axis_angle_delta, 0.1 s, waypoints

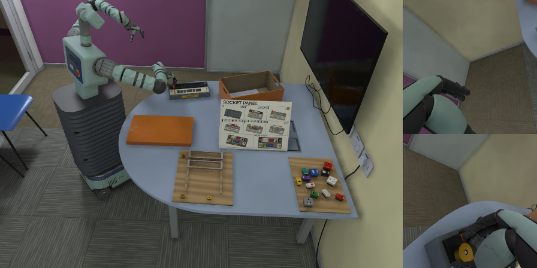R 535 -188 60, 0 -1 -100, 100 -8 0, 33, tips 13 17 104, 20 62 105, 5 62 105. L 460 100 333, 0 0 -100, -100 0 0, 81, tips 13 10 103, 18 -89 104, 3 -89 105. Base. Camera -566 -1852 1419, 47 56 -68, 77 -63 2

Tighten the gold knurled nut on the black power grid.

right position: 0.0 0.0 -0.1; rotation: 0.10 -0.02 1.00 5.5; gripper: 2.9; thumb: 0.0 0.2 0.0; index: 0.0 -0.3 0.0; middle: 0.0 -0.2 0.0
left position: 0.0 0.1 0.0; rotation: -0.98 0.07 -0.19 0.2
base: 0.0 0.0 0.0
